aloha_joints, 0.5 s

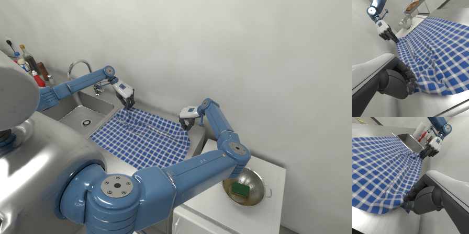R joints 64 31 -81 63 109 -56 -74, 820 -138 142, 6 2 -100, 0 100 2, 0, tips 21 53 178, 34 70 178, 10 71 179, -14 61 79, -31 59 72. L joints 50 37 -49 57 94 -77 -88, 809 342 137, 5 -1 -100, 0 100 -1, 0, tips 23 -60 175, 35 -77 178, 8 -76 177, -15 -61 80, -31 -60 72. Torso joints 635. Camera -10 -437 1149, 63 29 -72, 45 -89 3
[0.873, 0.645, -0.849, 0.989, 1.647, -1.341, -1.530, 0.00, 0.023, -0.060, 0.175, 0.035, -0.077, 0.178, 0.008, -0.076, 0.177, -0.015, -0.061, 0.080, -0.031, -0.060, 0.072, 1.121, 0.541, -1.417, 1.103, 1.896, -0.980, -1.296, 0.00, 0.021, 0.053, 0.178, 0.034, 0.070, 0.178, 0.010, 0.071, 0.179, -0.014, 0.061, 0.079, -0.031, 0.059, 0.072, 0.635]

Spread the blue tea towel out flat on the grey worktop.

[0.933, 0.517, -0.858, 0.706, 1.628, -1.330, -1.692, 0.00, 0.025, -0.087, 0.162, 0.031, -0.062, 0.172, 0.008, -0.063, 0.170, -0.015, -0.061, 0.079, -0.031, -0.059, 0.072, 1.100, 0.424, -1.413, 0.859, 1.950, -0.993, -1.455, 0.00, 0.025, 0.095, 0.162, 0.028, 0.053, 0.171, 0.007, 0.054, 0.169, -0.015, 0.060, 0.079, -0.031, 0.059, 0.072, 0.636]
